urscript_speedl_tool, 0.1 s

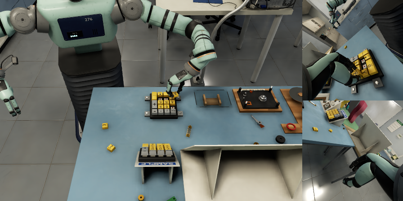R -485 645 579, 3 100 -3, 52 -4 -85, 32, tips 13 17 105, 18 62 105, 3 62 106. L 94 705 716, -3 100 -2, 93 4 36, 16, tips 13 -24 104, 17 -53 106, 3 -53 105. Base. Camera 1575, 0 72 69, 100 0 0

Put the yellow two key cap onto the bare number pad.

speedl(in_tool([0.000, 0.000, 0.000, 0.00, 0.00, 0.00]), a=5) # right
rq_move(153) # right
set_thumb([0.000, 0.000, 0.000]) # right
set_index([0.000, 0.000, 0.000]) # right
set_middle([0.000, 0.000, 0.000]) # right
speedl(in_tool([0.053, -0.077, 0.042, 0.03, 0.06, 0.89]), a=5) # left
rq_move(249) # left
set_thumb([0.000, 0.000, 0.000]) # left
set_index([0.000, 0.000, 0.000]) # left
set_middle([0.000, 0.000, 0.000]) # left
set_base([0.000, 0.000, 0.00])
